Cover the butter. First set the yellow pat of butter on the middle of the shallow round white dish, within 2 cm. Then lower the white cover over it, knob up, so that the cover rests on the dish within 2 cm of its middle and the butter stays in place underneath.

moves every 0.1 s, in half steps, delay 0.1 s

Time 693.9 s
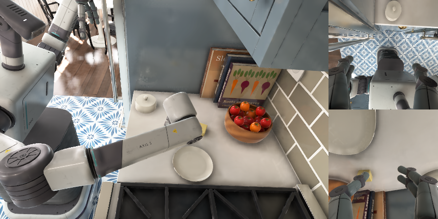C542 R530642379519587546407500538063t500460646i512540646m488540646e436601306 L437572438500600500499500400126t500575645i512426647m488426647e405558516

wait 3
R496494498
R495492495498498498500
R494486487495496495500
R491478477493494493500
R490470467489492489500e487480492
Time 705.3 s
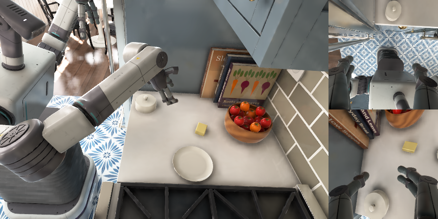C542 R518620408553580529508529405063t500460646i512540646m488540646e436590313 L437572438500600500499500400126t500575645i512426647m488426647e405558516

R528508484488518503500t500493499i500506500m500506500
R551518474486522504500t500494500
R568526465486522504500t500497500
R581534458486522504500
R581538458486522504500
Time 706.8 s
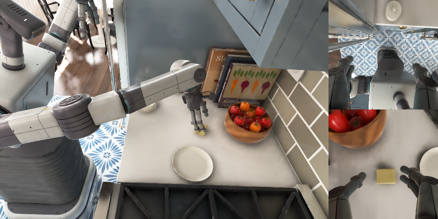C542 R553642391546587482463500407076t500453645i512546646m488546646e447599348 L437572438500600500499500400126t500575645i512426647m488426647e405558516

R491510495500502500500t500503500i500497500m500497500
R489522493500504500500t500505500i500495500m500495500
R489530493t500505500i500495500m500495500
R494528497500502500500t500501500i500499500m500499500
R496522497t500505500i500496500m500496500
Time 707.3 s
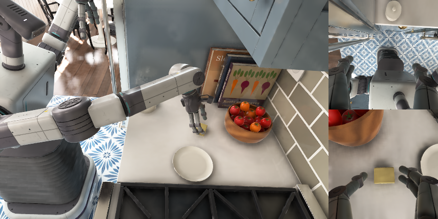C542 R551647390546587481462500408068t500457645i512542646m488542646e447599346 L437572438500600500499500400126t500575645i512426647m488426647e405558516

R496514498t500502500i500498500m500498500
R496506498t500503500i500498500m500498500
Rt500500501
Rt500500501
Rt500499500
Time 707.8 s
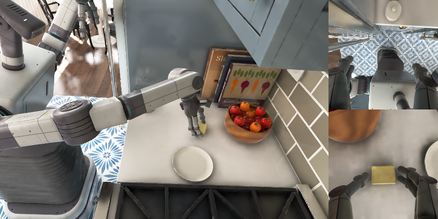C542 R551651390546587481461500408063t500460646i512540646m488539646e448601345 L437572438500600500499500400126t500575645i512426647m488426647e405558516

Rt500503499i500497500m500497500
Rt500505499i500495500m500495500
Rt500505500i500495500
Rt500505500i500495500
Rt500505500i500495500m500495500
Rt500505500i500495500
Rt500500501i500500501m500495500
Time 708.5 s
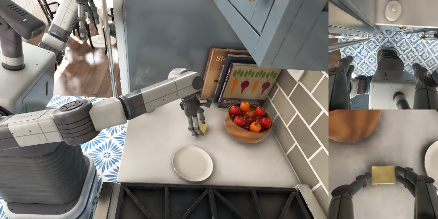C542 R551651389546587481461500408053t500466645i512533647m488537646e448601345 L437572438500600500499500400126t500575645i512426647m488426647e405558516

Rt500499500i500501500m500495500
Rm500495500
Rm500495500
hold
Rm500495500
hold
Rm500495500
Rt500503500i500498500m500498500
Rt500507499i500495499m500496499
R498496500
R498482498i500495499m500494499
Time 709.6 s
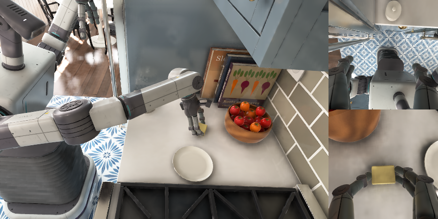C542 R551651389546587481461500408049t500467646i512533646m488533646e448601345 L437572438500600500499500400126t500575645i512426647m488426647e405558516

R495464493
R486442471t500505499
R480436448
R472452423
R466478405
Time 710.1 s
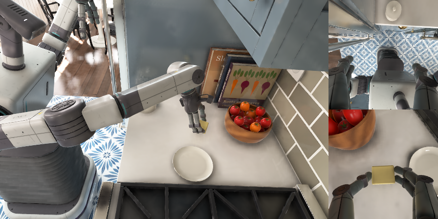C542 R549640383546587481461500408047t500468645i512532646m488531646e446596340 L437572438500600500499500400126t500575645i512426647m488426647e405558516

R466494399500498500500
R466498399e469492409
R466500403
R467504407
R473520429
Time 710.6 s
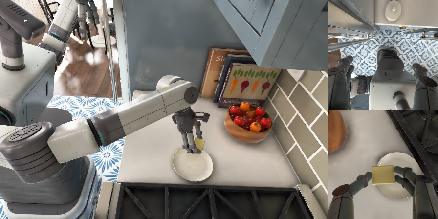C542 R540639357547587481462500407047t500468645i512532646m488531646e437592314 L437572438500600500499500400126t500575645i512426647m488426647e405559516

R482532450500498502500
R489534477
R495524493
R496510500
R496500502
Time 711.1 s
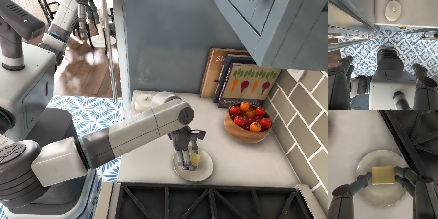C542 R537647348546587482463500407047t500468645i512532646m488531646e433596304 L438572438500600500499500400126t500575645i512426647m488426647e405559516

hold
hold
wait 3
R498496502
hold
hold
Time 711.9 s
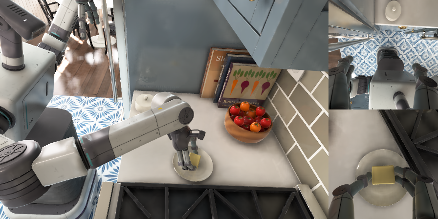C542 R537647348546587482463500407047t500468645i512532646m488531646e433596304 L437572438500600500499500400126t500575645i512426647m488426647e405559516

hold
R498502504
R499506506
R499510506
R498508502
R498504500
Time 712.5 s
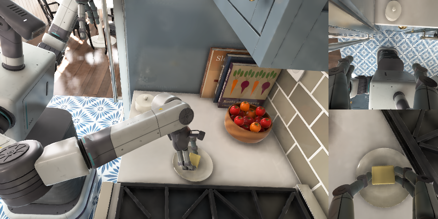C542 R537649349546587482463500407047t500468645i512532646m488531646e434596304 L437572438500600500499500400126t500575645i512426647m488426647e405559516

R498500500
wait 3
Rt500503500i500498500m500498500
R498494500t500501500i500500501m500500501
R498478500t500499500i500501500m500501500
R496456500500500498500t500498500i500502500m500502500
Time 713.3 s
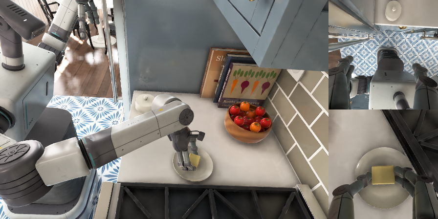C542 R538649349546587482463500407048t500467646i512532647m488532646e434597304 L437572438500600500499500400126t500575645i512426647m488426647e405559516

R491428509t500497500i500502500m500502500
R485414522t500497500i500503500m500503500
R470426548500500502500t500495500i500504500m500505500
R455450574503500506500i500504500e506470535
R444478589503500510500
